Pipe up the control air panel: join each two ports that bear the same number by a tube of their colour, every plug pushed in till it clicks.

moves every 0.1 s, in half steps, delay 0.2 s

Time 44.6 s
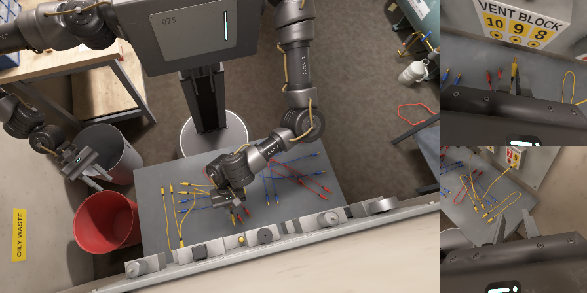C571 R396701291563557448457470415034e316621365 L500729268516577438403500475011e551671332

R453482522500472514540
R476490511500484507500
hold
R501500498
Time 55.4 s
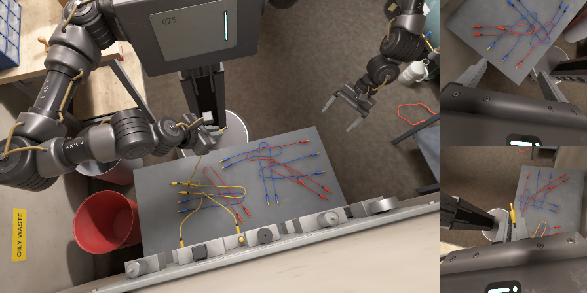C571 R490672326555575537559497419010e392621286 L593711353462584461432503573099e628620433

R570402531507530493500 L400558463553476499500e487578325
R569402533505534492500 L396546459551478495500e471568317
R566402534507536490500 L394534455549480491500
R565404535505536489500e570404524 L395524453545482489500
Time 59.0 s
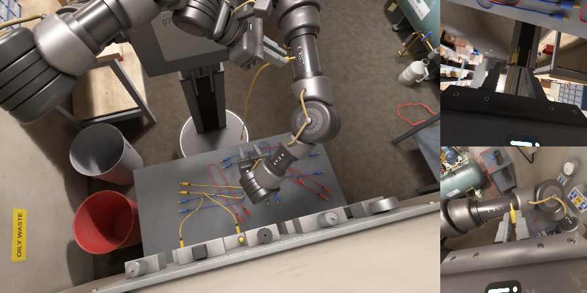C571 R528612344578562498498500400010e429567303 L514725332481559579403500476045e550640319

hold
hold
hold
hold
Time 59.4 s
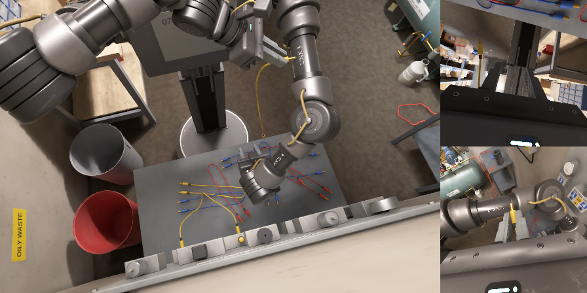C571 R528612344579562498498500400010e429567303 L514725332481559579403500476045e550640319

hold
hold
hold
hold
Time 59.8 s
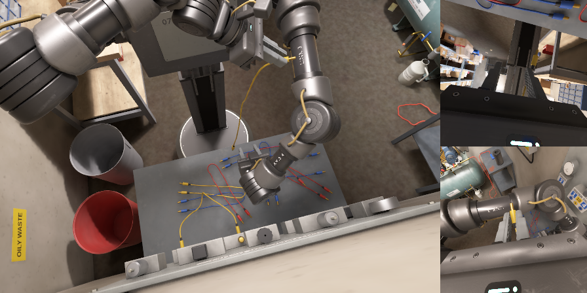C571 R528612344578562498498500400010e429567303 L514725332481559579403500476045e550640319

hold
hold
hold
hold
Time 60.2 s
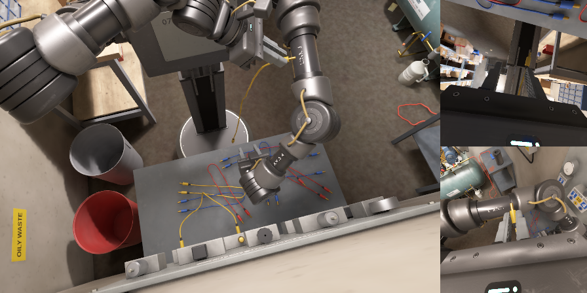C571 R528612344578562498498500400010e429567303 L514725332481559579403500476045e550640319

hold
hold
hold
hold
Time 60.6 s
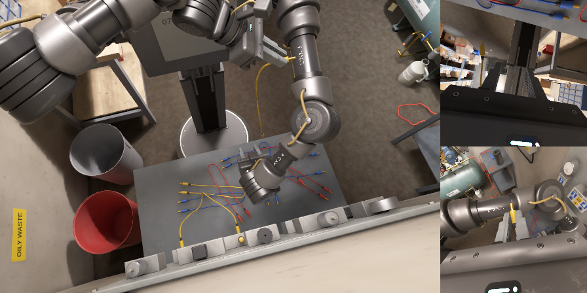C571 R528612344579562498498500400010e429567303 L514725332481559579403500476045e550640319

hold
hold
hold
hold
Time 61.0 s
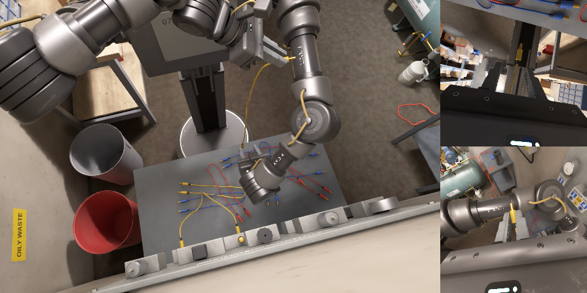C571 R528612344578562498498500400010e429567303 L514725332481559579403500476045e550640319

hold
hold
hold
hold
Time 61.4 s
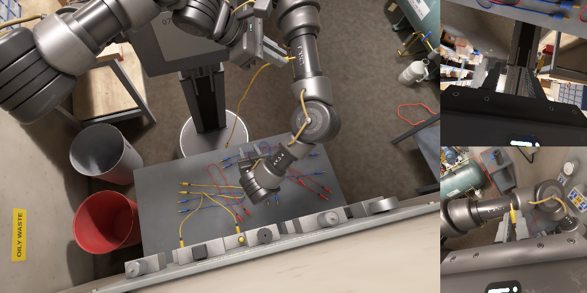C571 R528612344578562498498500400010e429567303 L514725332481559579403500476045e550640319

hold
hold
hold
hold
